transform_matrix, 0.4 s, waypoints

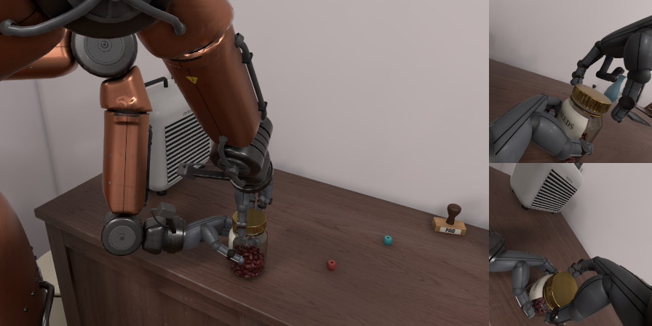R 531 -42 114, 0 1 -100, 67 74 0, 70, tips 13 -2 104, 20 81 105, 5 81 105, -8 34 55. L 529 -41 50, 60 -75 -27, -78 -62 0, 59, tips 13 -5 105, 17 -76 105, 3 -77 105, -11 -77 102. Camera 256 -577 527, 39 80 -46, 91 -42 4
right matrix: -0.741 0.671 -0.002 0.531 0.671 0.741 0.006 -0.042 0.006 0.003 -1.000 0.114; gripper: 0.070; thumb: 0.013 -0.002 0.104; index: 0.020 0.081 0.105; middle: 0.005 0.081 0.105; ring: -0.008 0.034 0.055
left matrix: 0.168 -0.781 0.601 0.529 -0.209 -0.624 -0.753 -0.041 0.963 0.001 -0.268 0.050; gripper: 0.059; thumb: 0.013 -0.005 0.105; index: 0.017 -0.076 0.105; middle: 0.003 -0.077 0.105; ring: -0.011 -0.077 0.102

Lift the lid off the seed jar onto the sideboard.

right matrix: -0.062 0.998 0.001 0.532 0.998 0.062 0.010 -0.042 0.010 0.001 -1.000 0.114; gripper: 0.071
left matrix: 0.171 -0.786 0.594 0.529 -0.202 -0.618 -0.760 -0.041 0.964 0.009 -0.265 0.049; gripper: 0.045; thumb: 0.015 -0.052 0.090; index: 0.017 -0.049 0.102; middle: 0.004 -0.061 0.103; ring: -0.011 -0.069 0.102
